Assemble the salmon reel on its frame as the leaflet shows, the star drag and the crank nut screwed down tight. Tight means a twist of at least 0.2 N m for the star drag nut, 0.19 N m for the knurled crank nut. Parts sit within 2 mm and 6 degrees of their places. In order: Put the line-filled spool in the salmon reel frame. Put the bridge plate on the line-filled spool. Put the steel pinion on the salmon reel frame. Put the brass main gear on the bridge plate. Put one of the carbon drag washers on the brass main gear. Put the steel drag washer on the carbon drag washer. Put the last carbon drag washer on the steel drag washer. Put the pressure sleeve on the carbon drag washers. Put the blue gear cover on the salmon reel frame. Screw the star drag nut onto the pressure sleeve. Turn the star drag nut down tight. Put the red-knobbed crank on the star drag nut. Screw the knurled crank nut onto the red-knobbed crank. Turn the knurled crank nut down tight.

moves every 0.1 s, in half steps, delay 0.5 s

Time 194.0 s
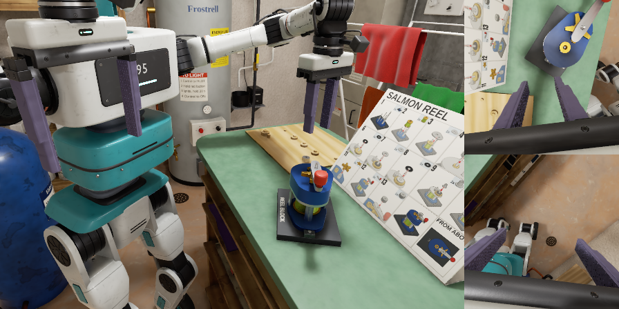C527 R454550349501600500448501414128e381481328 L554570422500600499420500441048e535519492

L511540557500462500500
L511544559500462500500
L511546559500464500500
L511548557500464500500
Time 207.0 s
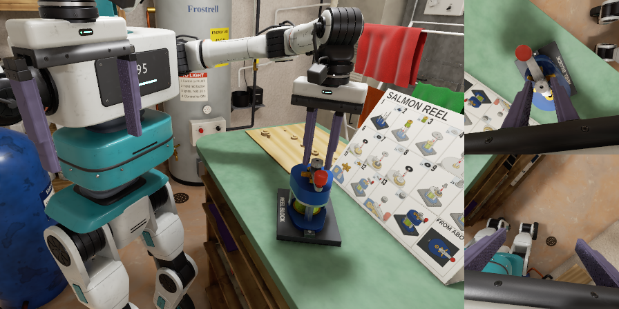C527 R454550349501600500448501414128e381481328 L547577390500600500406500534033e535526462

L500500500500400500500
L500500500500400500500
L500500500500400500500
L500500500500400500500
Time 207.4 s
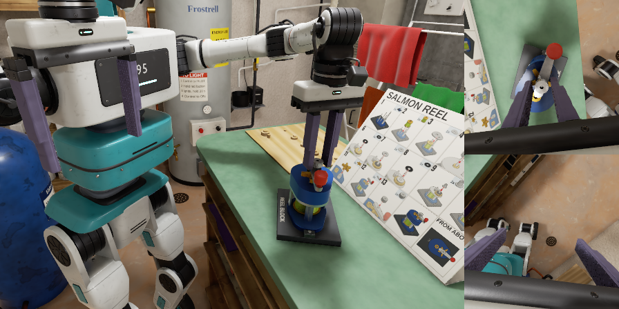C527 R454550349501600500448501414128e381481328 L547577390500600500405500468033e535524463

L500500500500398500500
L500498500500398500500
L500498500500400500500
L500500500500400500500
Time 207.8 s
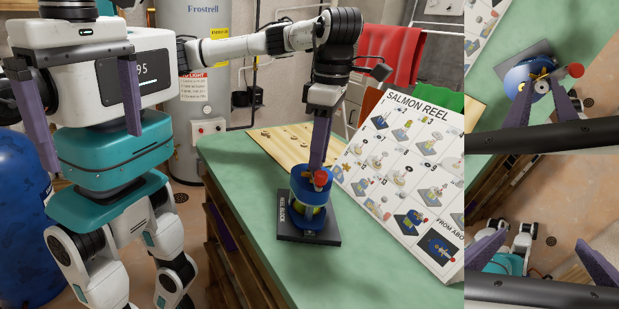C527 R454550349501600500448501414128e381481328 L547577390500600500463500407033e535523463

L500502500500400500500
L500500500500402500500
L500500500500432500500
hold
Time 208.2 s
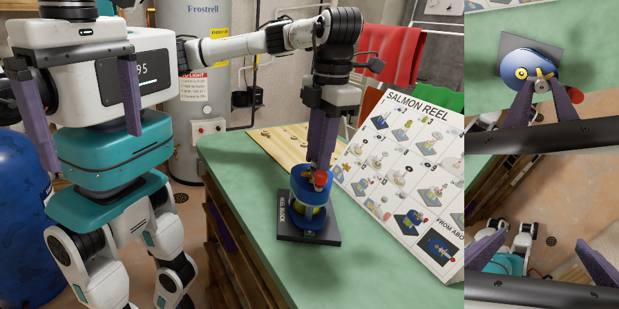C527 R454550349501600500448501414128e381481328 L547577390500600500538500407033e534522463

hold
hold
L500498500500500500467
hold
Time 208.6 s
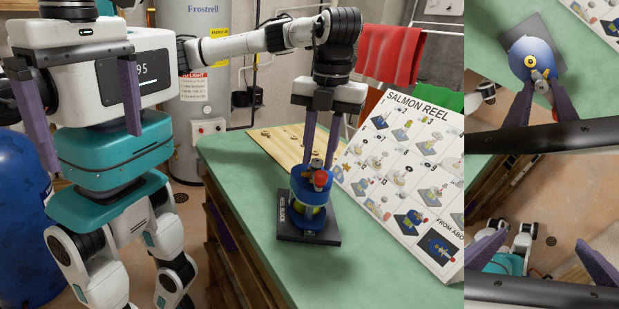C527 R454550349501600500448501414128e381481328 L547577390500600500587500451033e534521463

L500500500
hold
hold
hold
L500500500500516500500
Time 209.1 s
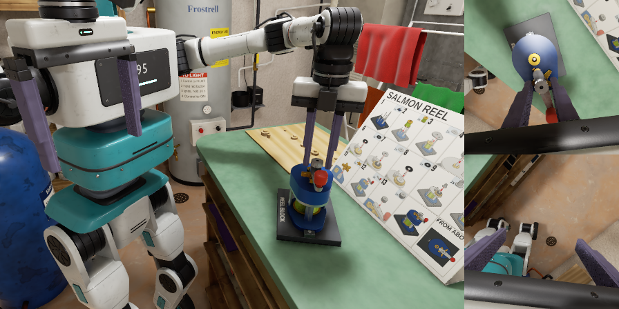C527 R454550349501600500448501414128e381481328 L547577390500600500595500470033e534520463

L500502500500556500500
L500502500500588500500
L500502500500598500500
L500502500500600500500
L500502500500602500500e500500500
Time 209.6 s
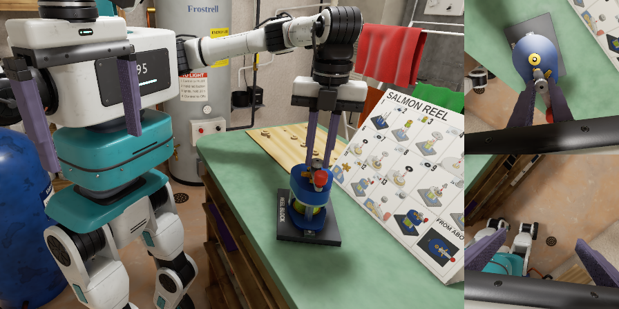C527 R454550349501600500448501414128e381481328 L547577390500600500595500470023e534520463

L500502500500602500500
L500502500500600500500
L500500500500600500500
L500502500500600500500
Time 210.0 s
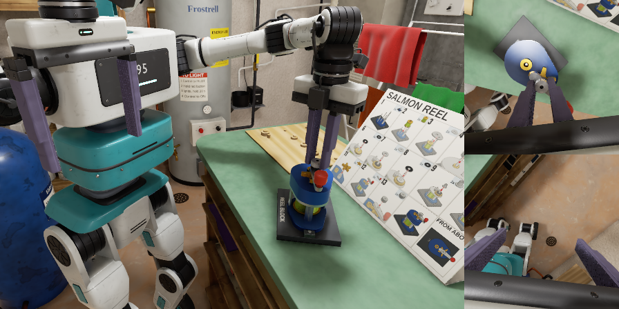C527 R454550349501600500448501414128e381481328 L547577390500600500571500430023e534522463

L500502500500602500500
L500502500500602500500
L500502500500600500500
L500502500500600500500
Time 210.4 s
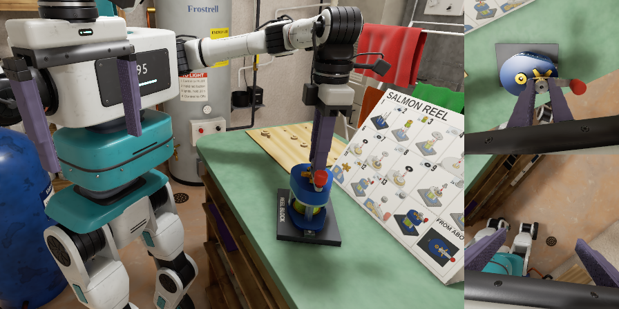C527 R454550349501600500448501414128e381481328 L547577390500600500493500400023e534522463

L500502500500602500500
L500502500500602500500
L499502502500600500500
L499502502500600500500
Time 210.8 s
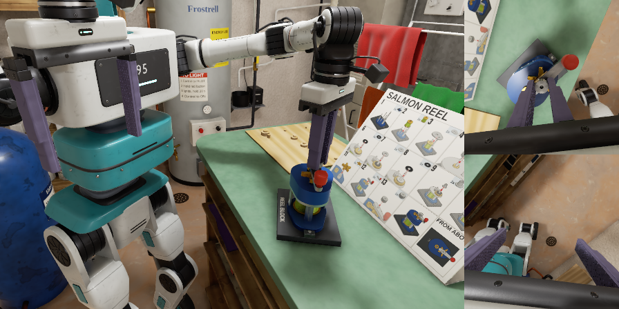C527 R454550349501600500448501414128e381481328 L547577390500600500425500433023e535524463

L500502500500602500500
L502502501500602500500
L502502501500600500500
L502502501500600500500
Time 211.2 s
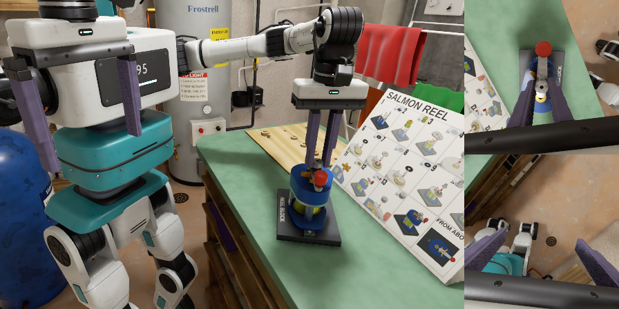C527 R454550349501600500448501414128e381481328 L547577390500600500400500494023e535525462

L502502501500600500500
L502502501500600500500
L502500501500602500500
L502502501500602500500
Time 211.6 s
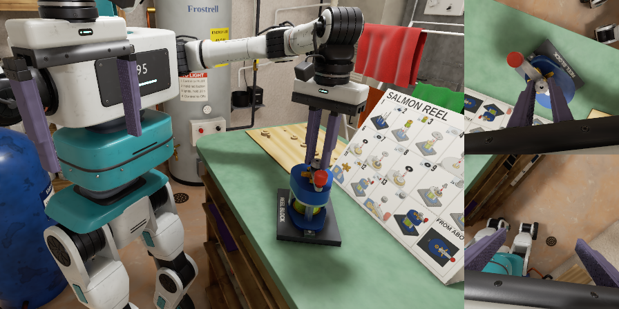C527 R453550349501600500448501414128e381481328 L547577390500600500431500572023e535526462

L502502501500600500500
L502502501500600500500
L502502501500586500500
L502502501500546500500
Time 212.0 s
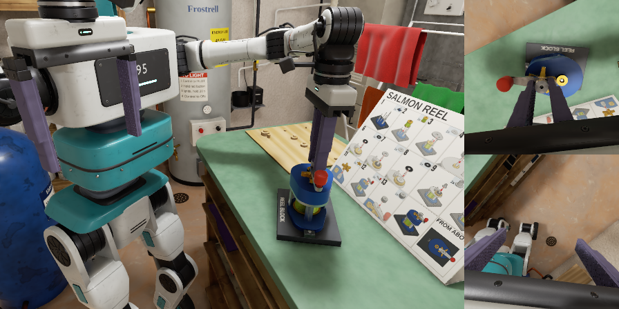C527 R453550349501600500448501414128e381481328 L547577390500600500500500600023e535527462

hold
hold
L502500501500500500510
hold
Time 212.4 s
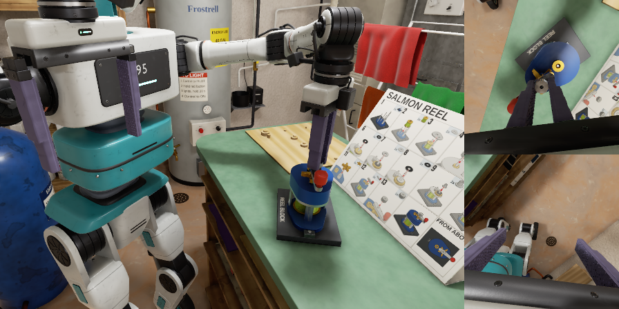C527 R453550349501600500448501414128e381481328 L547577390500600500569500572023e535528461

hold
hold
L498500499500496500500
L498500499500464500500
L500500500500424500500
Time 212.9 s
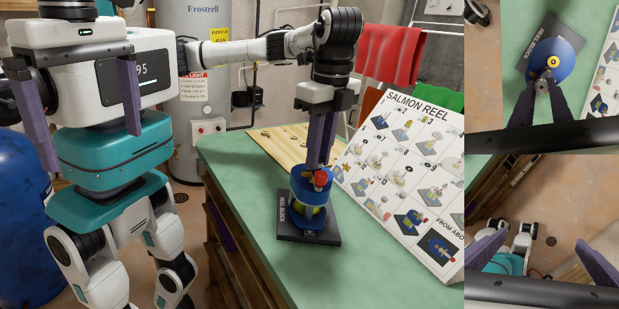C527 R453550349501600500448501414128e381481328 L547577390500600500583500556023e535528461

L500500500500404500500
L500500500500400500500e499490504
L500500500500400500500
L500500500500400500500
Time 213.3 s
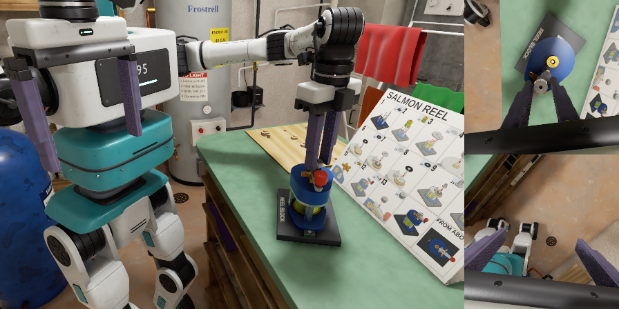C527 R454550349501600500448501414128e381481328 L548577390500600501583500556033e535528461

L498500499500400500500
L500500500500398500500
L500500500500398500500
L500500500498400499500
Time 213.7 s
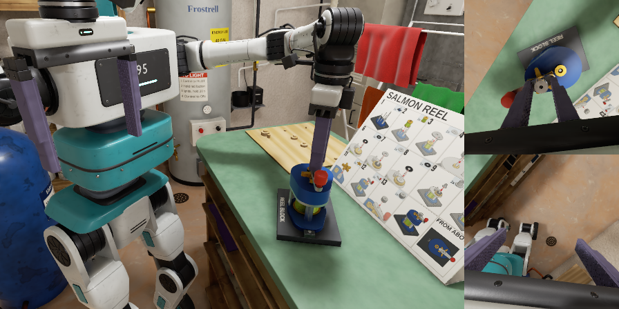C527 R454550349501600500448501414128e381481328 L547578390500600501531499595033e535527462

L500500500498400499500
L500500500500400500500
L500500500500398500500
L501500498500398500500
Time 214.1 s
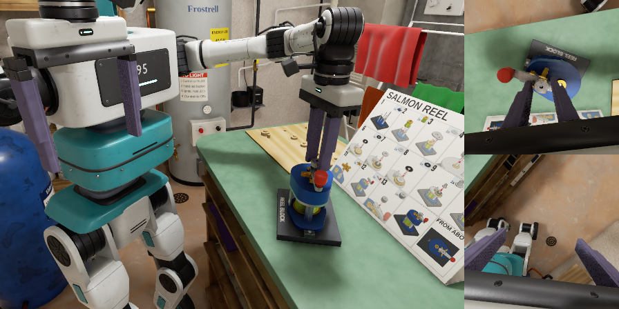C527 R454550349501600500448501414128e381481328 L547577390500600501456499590033e535526462

L500500500500400500500
L500500500500400500500
L500500500500400500500
L500500500500400500500
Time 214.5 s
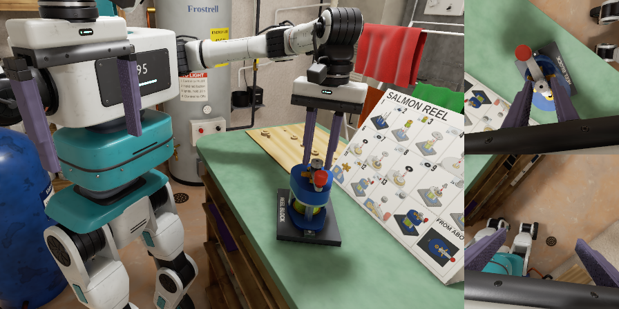C527 R454550349501600500448501414128e381481328 L547577390500600500406500534033e535525462

L500500500500398500500
L500500500500398500500
L500500500500400500500e498486499
L500500500500400500500
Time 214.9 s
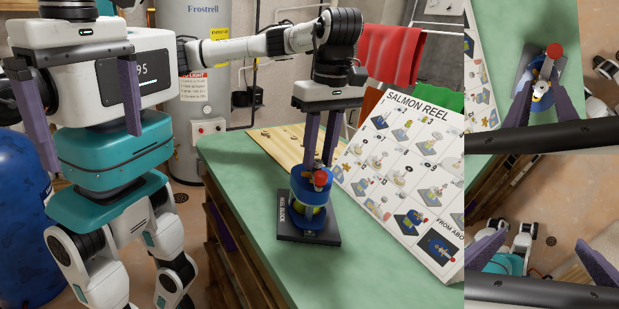C527 R454550349501600500448501414128e381481328 L547578390500600500409500459033e535525463

L500498500500400500500
L500500500500400500500
L500500500500398500500
L500500500500398500500
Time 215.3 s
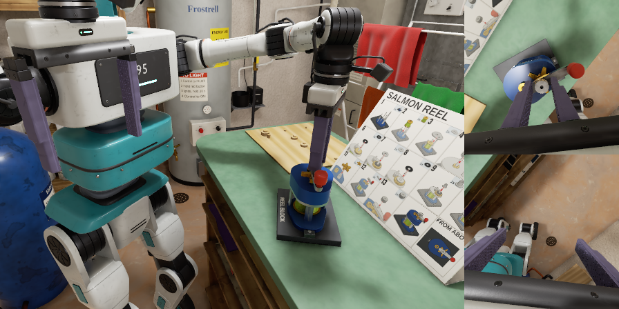C527 R454550349501600500448501414128e381481328 L547577390500600500463500407033e535524463

L500500500500400500500
L500500500500402500500
L500500500500434500500
L500500500500474500500
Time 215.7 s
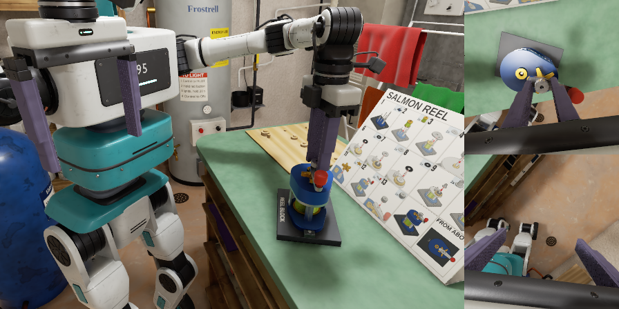C527 R454550349501600500448501414128e381481328 L547577390500600500537500407033e534521463

hold
hold
L500500500500502500467
hold
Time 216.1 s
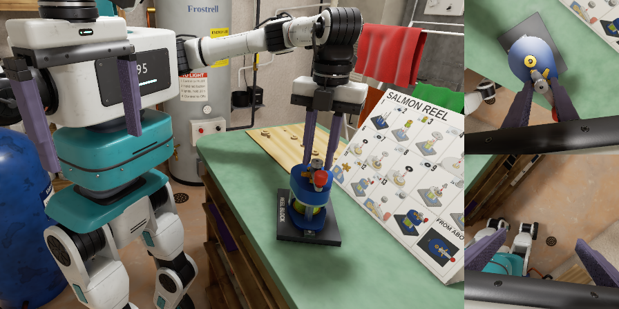C527 R454550349501600500448501414128e381481328 L547577390500600500591500459033e534520463

hold
hold
hold
hold
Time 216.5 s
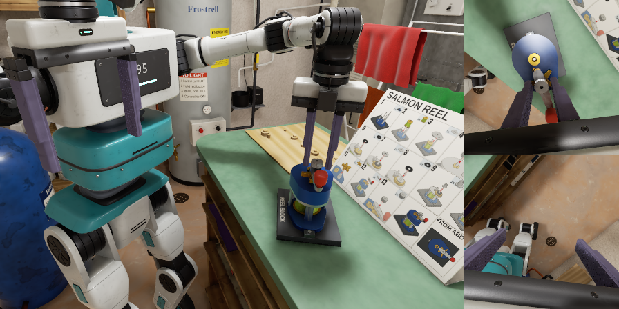C527 R454550349501600500448501414128e381481328 L547577390500600500595499470033e534520463

L502500501500502500500
L502500501500534500500
L502500501500574500500
L500500500500596500500
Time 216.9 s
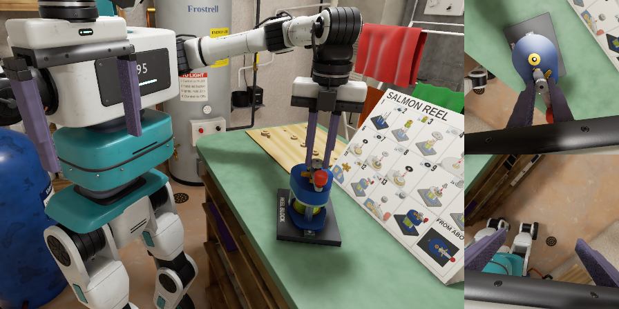C527 R454550349501600500448501414128e381481328 L547577390501600500595499469024e534520463

L500500500500600500500
L500500500500600500500
L502500501500600500500
L502500501500602500500
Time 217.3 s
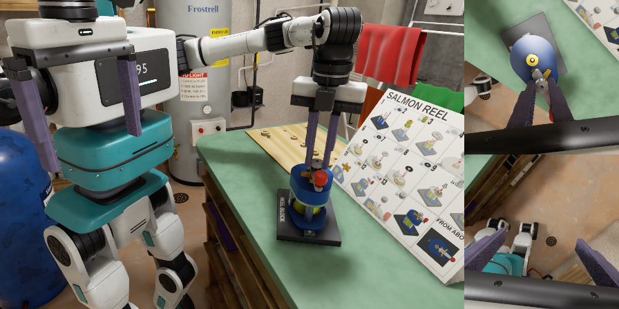C527 R453550349501600500448501414128e381481328 L547577390500600500588500452023e534520463

L500500500500602500500
L500500500501600498500
L500500500501600498500
L500500500500600500500
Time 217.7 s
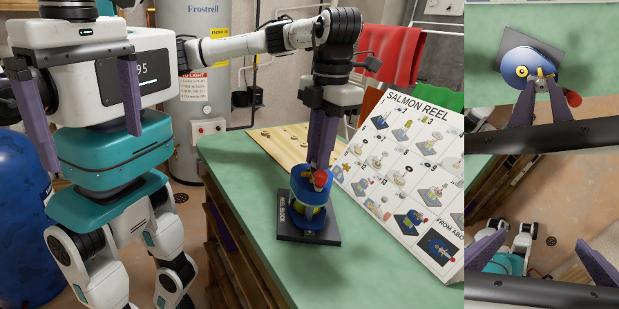C527 R454550349501600500448501414128e381481328 L547577390500600500531500405023e534522463

L500500500500602500500
L500500500500602500500
L500500500500600500500
L500500500500600500500
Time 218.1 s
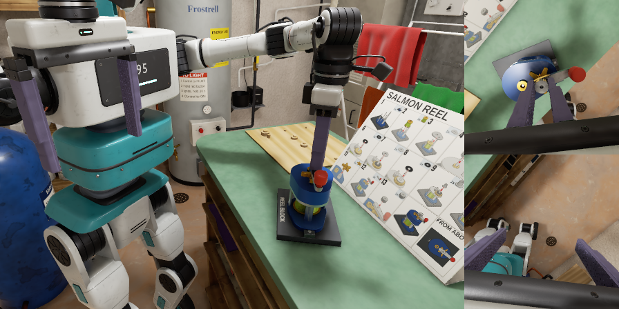C527 R454550349501600500448501414128e381481328 L547577390500600500456500410023e535523463

L500500500500602500500
L500500500500602500500
L500500500500600500500
L500500500500600500500
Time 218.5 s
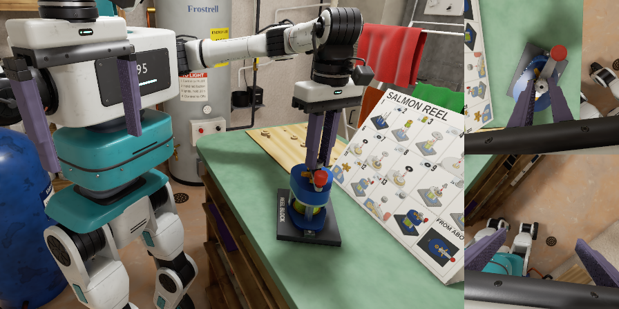C527 R454550349501600500448501414128e381481328 L547577390500600499406500466023e535525463

L500500500500602500500
L500500500500602500500
L500500500500600500500
L500500500500600500500
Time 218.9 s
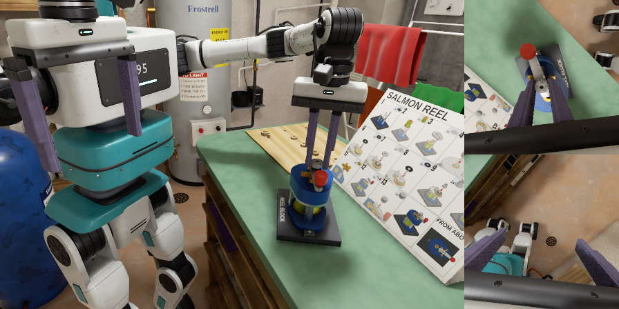C527 R454550349501600500448501414128e381481328 L547577390500600500409500541023e535526462

L502500501500602500500
L502500501500602500500
L502500501500600500500
L500500500500600500500
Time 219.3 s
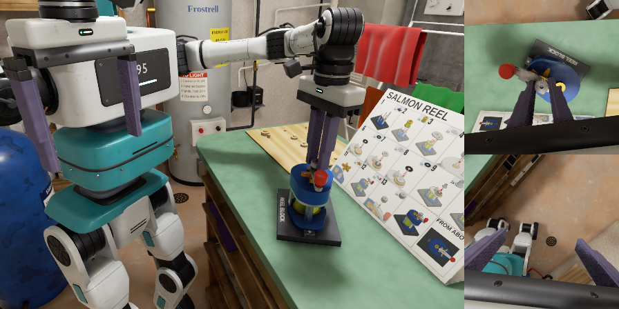C527 R454550349501600500448501414128e381481328 L547578390499600500463500593023e535527462

L500500500500598500500
L500500500500566500500
L502500501500526500500
hold
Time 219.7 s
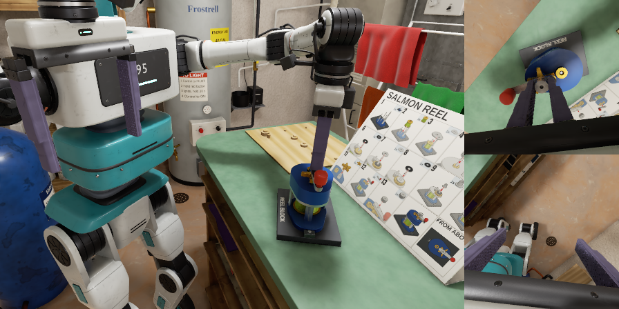C527 R453550349501600500448501414128e381481328 L547578390500600500538500593023e535527461

hold
L502500501500500500510
hold
hold
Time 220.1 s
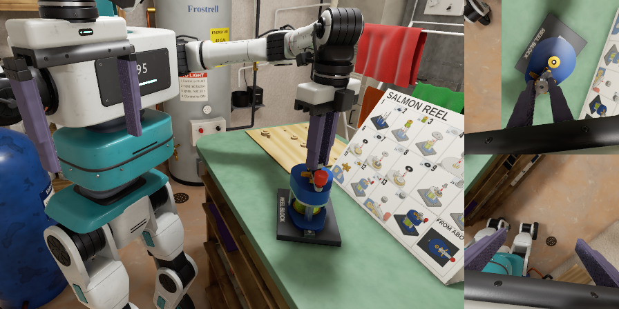C527 R454550349501600500448501414128e381481328 L547578390500600501581500558023e535528461

hold
L498500499500496500500
L498500499500466500500
L500500500500426500500
L500500500500404500500e499490504
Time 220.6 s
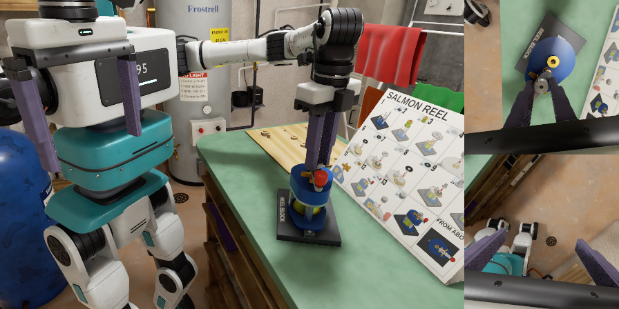C527 R454550349501600500448501414128e381481328 L547578390500600501583500556029e535528461

L500500500500400500500
L500500500500398500500
L500500500500398500500
L500500500500400500500
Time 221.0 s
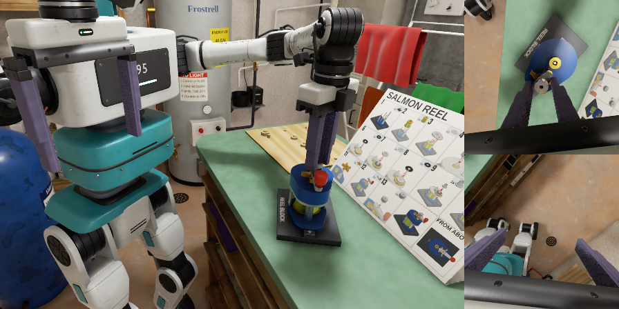C527 R454550349501600500448501414128e381481328 L547578390500600501576500565033e535528461

L500500500500400500500
L500500500500400500500
L500500500498398499500
L500500500498398499500
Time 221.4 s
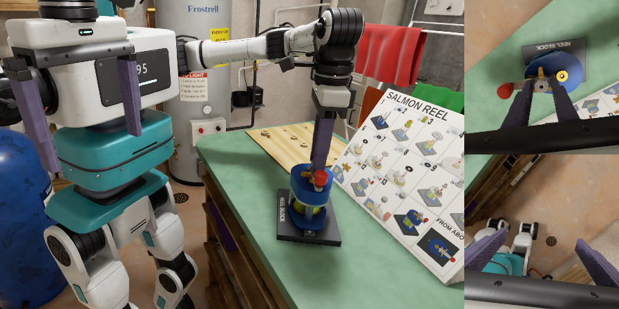C527 R454550349501600500448501414128e381481328 L547578390500600501512499599033e535526462

L498500499500400500500
L498500499500400500500
L500500500500400500500
L502500501500400500500
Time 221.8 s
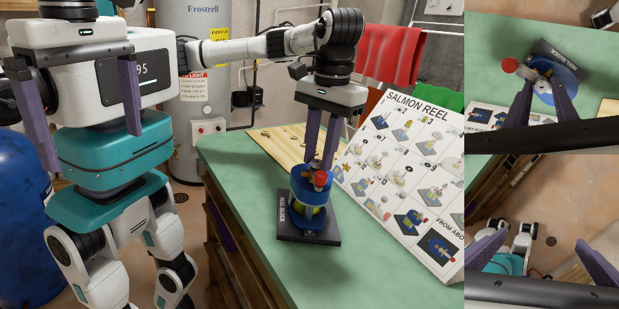C527 R454550349501600500448501414128e381481328 L547578390500600500432500574033e535526462

L502500501500398500500
L500500500500398500500
L500500500500400500500
L500500500500400500500
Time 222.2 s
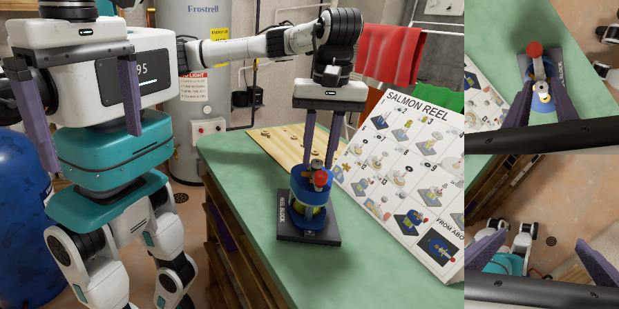C527 R454550349501600500448501414128e381481328 L547578390500600500400500506033e535525462

L500500500500400500500e498490506
L500500500500400500500
L500500500500398500500
L500500500500398500500
